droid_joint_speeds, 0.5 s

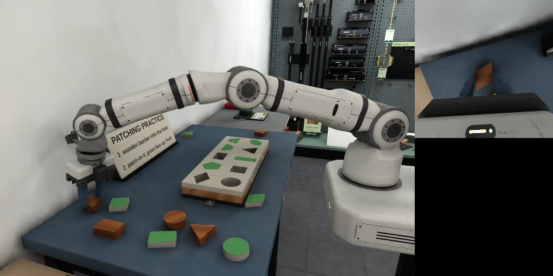R joints -25 68 38 -9 65 42, 788 300 29, 20 -5 -98, -25 -97 0, 39. Torso joints 572. Base. Camera 294 863 420, 27 -91 -32, -96 -28 -1

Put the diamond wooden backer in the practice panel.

[0.00, -0.35, 0.43, -0.03, -0.05, 0.18, 0.68, 0.000, 0.000, 0.000, 0.000]
